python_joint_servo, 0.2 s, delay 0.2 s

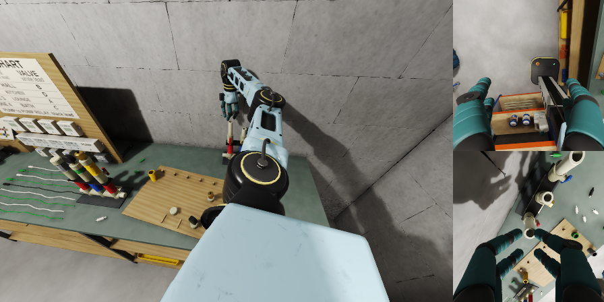R joints 98 96 -86 46 -98 99 0, 239 -759 315, 1 2 -100, -64 76 1, 17, tips 19 -17 131, 19 16 131, -19 17 131, -19 -16 131. L joints 133 77 -96 134 -57 109 -28, 286 258 448, 0 0 -100, 0 -100 0, 112, tips 19 66 131, 19 -66 131, -19 -66 131, -19 66 131. Torso joints 827. Base. Head -74 43. Camera 67 -82 713, 20 -71 -68, -96 -27 0
right.servo_j([1.711, 1.669, -1.500, 0.805, -1.714, 1.723, -0.004])
right.gripper.move(0.017)
right.move_thumb(0.019, -0.017, 0.131)
right.move_index(0.019, 0.016, 0.131)
right.move_middle(-0.019, 0.017, 0.131)
right.move_ring(-0.019, -0.016, 0.131)
left.servo_j([2.326, 1.351, -1.670, 2.336, -0.989, 1.901, -0.492])
left.gripper.move(0.112)
left.move_thumb(0.019, 0.066, 0.131)
left.move_index(0.019, -0.066, 0.131)
left.move_middle(-0.019, -0.066, 0.131)
left.move_ring(-0.019, 0.066, 0.131)
torso.move(0.827)
base.move(0.000, 0.000, 0.000)
head.move(-1.300, 0.747)

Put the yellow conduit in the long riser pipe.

right.servo_j([1.712, 1.677, -1.497, 0.814, -1.715, 1.725, -0.003])
right.move_index(0.019, 0.017, 0.131)
right.move_ring(-0.019, -0.017, 0.131)
left.servo_j([2.330, 1.356, -1.667, 2.342, -0.985, 1.904, -0.490])
base.move(0.073, 0.007, 0.043)
head.move(-1.297, 0.747)
